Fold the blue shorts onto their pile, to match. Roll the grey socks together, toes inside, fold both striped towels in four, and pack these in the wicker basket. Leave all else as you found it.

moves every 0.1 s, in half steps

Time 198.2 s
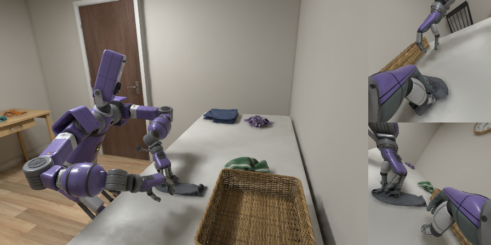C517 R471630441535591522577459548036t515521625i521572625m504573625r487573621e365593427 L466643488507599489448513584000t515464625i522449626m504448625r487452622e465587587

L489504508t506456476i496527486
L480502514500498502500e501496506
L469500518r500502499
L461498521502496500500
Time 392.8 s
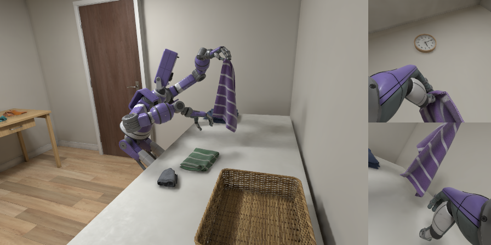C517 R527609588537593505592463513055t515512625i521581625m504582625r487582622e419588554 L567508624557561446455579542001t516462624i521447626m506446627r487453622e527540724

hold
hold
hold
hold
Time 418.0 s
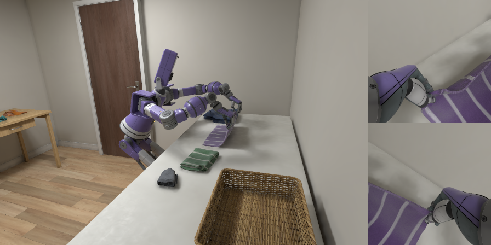C517 R564611591506599509596497472000t514543625i522552626m503548626r487547621e471589568 L597615682499599489408504540001t515463625i521448626m506446626r487453622e529577756

hold
hold
R500498500
hold
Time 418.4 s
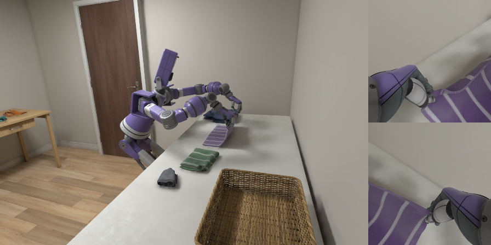C517 R564611591506599509596497472000t514543625i522552626m503548626r487547621e471589568 L597615682499599489408504540001t515463625i521448626m506446626r487453622e529577756

Rt507544475
hold
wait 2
R496506501 L496508503
R492514503500500498500 L491516504500500498500
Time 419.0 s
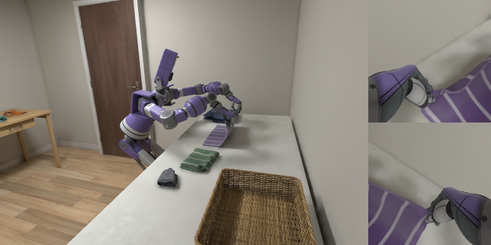C517 R564611591506599509596497472000t514543625i522552626m503548626r487547621e471589567 L597615682499599489408504540001t515463625i521448626m506446626r487453622e529577757

R485522505499500496500 L483526507499500496500
R477526508499500494500 L477530508497500494500
R467524510496502491500 L471528509497498492500
R462518515494504489500 L467522510499496492500
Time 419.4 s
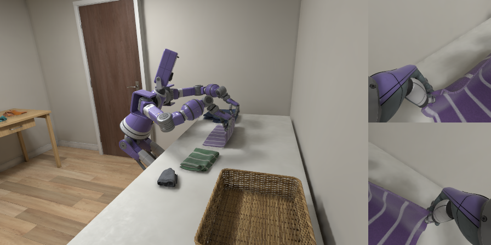C517 R560616592511599507596492472000t514543625i522552626m503548626r487547621e465593565 L592621683503599487408508539001t515463625i521448626m506446626r487453622e526580762

R458512516494504489500 L464516513499496492500
R458512516496502489500 L466514512498498490500
R460514513496502489500 L466514512498498490500
R460516515494502489500 L468516512499498492500
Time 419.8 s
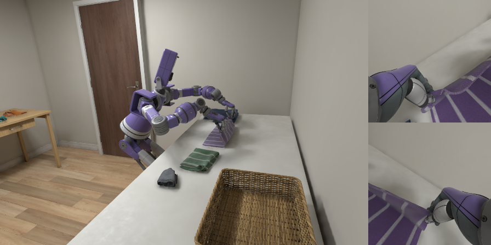C517 R551619595520598503594482470000t514542625i522552626m503548626r487547621e457596561 L585624686510599486408515537001t515463625i521448626m506446626r487453622e522582768

R460520515494500489500 L468518512499500492500
R462522515496500491500 L470518512499500492500
R464522513496500491500e466506490 L469516510499500492500
R466524512494502491500 L471518509499500492500
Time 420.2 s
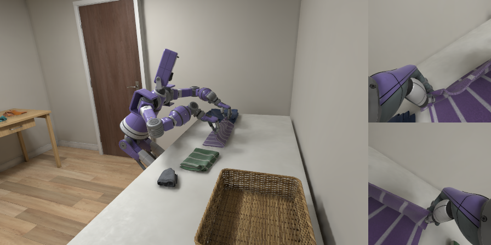C517 R544623598527596500592474470000t514542625i522552626m503548626r487547621e450599559 L579627688516598485409521537001t515463625i521448626m506446626r487453622e518584773

R466526512494502491500 L472520511499498494500
R468530512496502491500 L473522509501498494500
R470530512496502491500 L475522509501498494500
R472532511497502492500 L477524506501498494500
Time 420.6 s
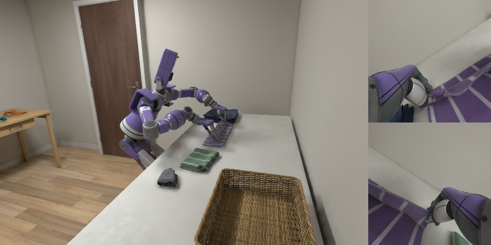C517 R537629601534594496589466470000t514542625i522552626m503548626r487547621e444602558 L574631690522597485410525536001t515463625i521448626m506446626r487453622e514586777

R475530509497502494500 L481522507501498494500
R479528506497502494500 L483520507
R485520505497500494500 L487516504499498496500
R489516504497500496500 L490512502
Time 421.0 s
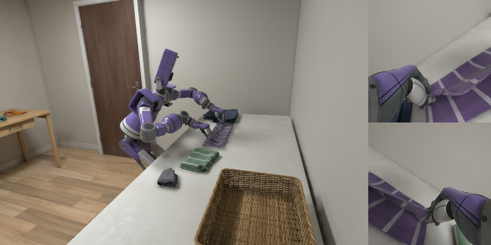C517 R533634602538592493587462470000t514542625i522552626m503548626r487547621e440605558 L570635691525596486411529535001t515463624i521448626m506446626r487453622e512588778

R494508503
L500502502502500500500
hold
hold
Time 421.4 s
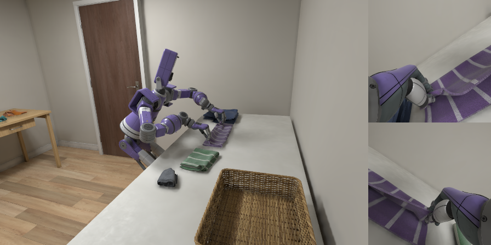C517 R532635602538592493587461470000t514542625i522552626m503548626r487547621e439606559 L570636691526596486411529535001t515463624i521448626m506446626r487453622e512588779

hold
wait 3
R498504500500500498500 L498502500500500498500
R494506499497500496500 L494504501499500496500
R492512499497500492500 L490510502499500496500
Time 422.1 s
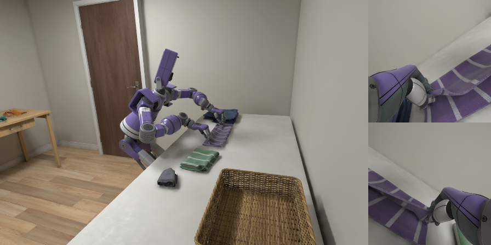C517 R532636602540591492587460471000t514542625i522552626m503548626r487547621e439606559 L569637692527595486411531534001t515463624i521448626m506446626r487453622e512588779

R490516500496502491500 L490514502499500494500
R490518500494502491500 L490516500501500492500
R490518502495500493500 L492514499501500492500
R492516503495500493500 L494512499499500494500
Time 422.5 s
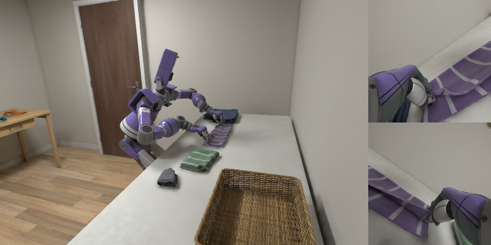C517 R530639602545588488584453471000t514542625i522552626m503548626r487547621e436608559 L568640692532594486413535535001t515463624i521448626m506446626r487453622e511590779

R492514503495500493500 L494512501499500494500
R494510503 L496508501
R498508500497500496500 L498506500502500498500
hold
